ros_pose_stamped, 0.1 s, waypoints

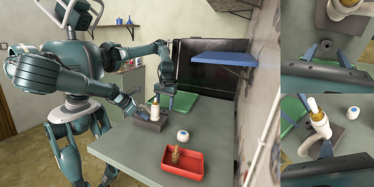R 385 120 950, 44 58 -68, 80 -60 1, 0. L 397 265 960, 0 0 -100, -99 -12 0, 64. Base. Camera 756 -373 1308, -59 72 -36, 77 64 0
right_pose: {position: {x: 0.3846, y: 0.1203, z: 0.9498}, orientation: {x: -0.818, y: -0.412, z: -0.360, w: 0.176}}
right_gripper: {position: 0.0000}
left_pose: {position: {x: 0.3970, y: 0.2651, z: 0.9597}, orientation: {x: -0.747, y: 0.664, z: -0.002, w: 0.000}}
left_gripper: {position: 0.0642}
base: {forward: 0.0000, left: 0.0000, turn_left: 0.000}

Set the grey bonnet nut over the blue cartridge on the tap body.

right_pose: {position: {x: 0.3838, y: 0.1186, z: 0.9340}, orientation: {x: -0.828, y: -0.411, z: -0.342, w: 0.168}}
right_gripper: {position: 0.0004}
left_pose: {position: {x: 0.3998, y: 0.2654, z: 0.9441}, orientation: {x: -0.742, y: 0.670, z: -0.004, w: 0.001}}
base: {forward: -0.0005, left: 0.0000, turn_left: 0.000}
